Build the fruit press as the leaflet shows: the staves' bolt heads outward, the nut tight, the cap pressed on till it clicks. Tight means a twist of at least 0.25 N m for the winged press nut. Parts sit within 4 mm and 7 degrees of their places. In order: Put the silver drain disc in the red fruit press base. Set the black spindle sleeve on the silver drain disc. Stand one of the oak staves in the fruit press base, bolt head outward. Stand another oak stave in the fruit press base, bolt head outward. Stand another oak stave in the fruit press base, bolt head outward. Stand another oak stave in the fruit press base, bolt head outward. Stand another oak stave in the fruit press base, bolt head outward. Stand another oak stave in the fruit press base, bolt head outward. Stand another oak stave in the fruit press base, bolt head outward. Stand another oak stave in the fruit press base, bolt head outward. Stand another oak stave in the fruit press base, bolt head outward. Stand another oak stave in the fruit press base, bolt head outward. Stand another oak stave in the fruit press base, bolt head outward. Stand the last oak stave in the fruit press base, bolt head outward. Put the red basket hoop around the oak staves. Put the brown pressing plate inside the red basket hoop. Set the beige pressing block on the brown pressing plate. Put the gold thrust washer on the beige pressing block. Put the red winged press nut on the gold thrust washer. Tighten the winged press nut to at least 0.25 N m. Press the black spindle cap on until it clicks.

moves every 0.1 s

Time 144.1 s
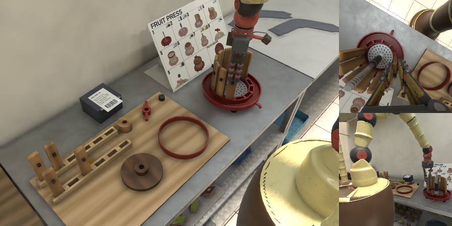C546 R560677468500600500475500403021e576530401

hold
R500495499
R500488499500500500512
R499475498
R498462497500499500500
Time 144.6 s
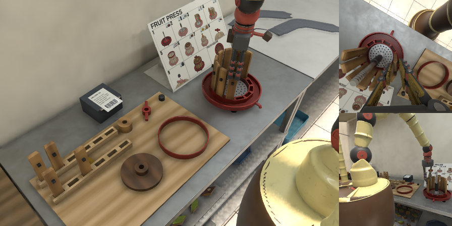C546 R560673468500600500475500403024e576527399

R489457492500498500500
R477461484499496500500
R463473474499493500500
R451485467500489500500
R443493462500486500500
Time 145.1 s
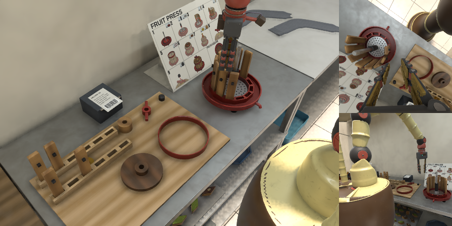C546 R545657459500600501485501401036e572518385

R441496460499484500500
R442498460499484501500
R443499461499484501500
R443498461499484501500
R443498460499483501500
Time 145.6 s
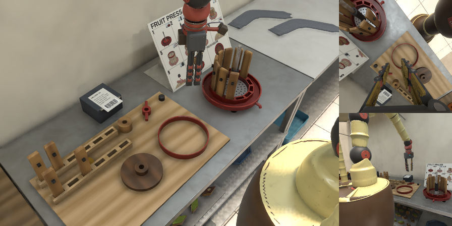C546 R515656438501600501514500401036e561516376

R443498461499483501500
R443498461499484501500
R443499461499484502500
R443500461499484502500
R443499462499484501500
